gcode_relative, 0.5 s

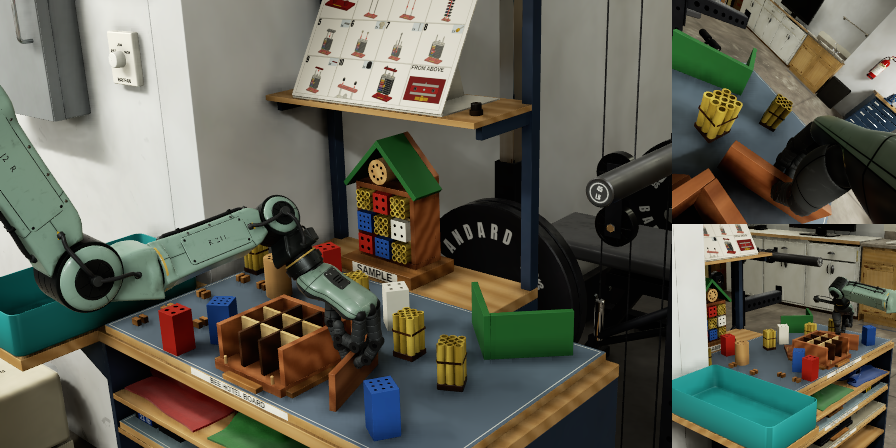R 617 -201 780, 0 0 -100, 22 -98 0, 7, tips 19 43 148, 31 68 150, 9 69 150, -14 48 75. Base. Camera -445 -1082 1473, 72 61 -32, 63 -77 -6

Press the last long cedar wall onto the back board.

G91 G1 X-5.1 Y9.9 Z58.1 A0.0 B0.4 C3.9 S0.0
M100 (thumb) 0.2 -1.0 0.3
M100 (ring) 0.0 1.0 -3.8
